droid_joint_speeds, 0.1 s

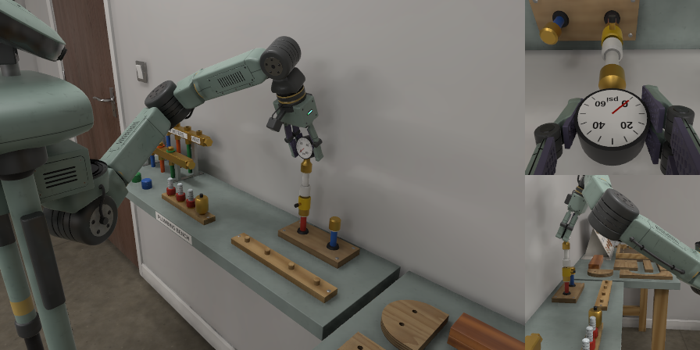R joints -23 119 65 95 83 103 107, 692 -243 246, 42 -2 -91, 7 100 1, 54. Torso joints 592. Camera -35 -783 542, 67 64 -37, 69 -72 1

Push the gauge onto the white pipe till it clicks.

[0.02, 0.01, 0.03, -0.02, 0.00, 0.02, 0.01, 0.40, 0.001]
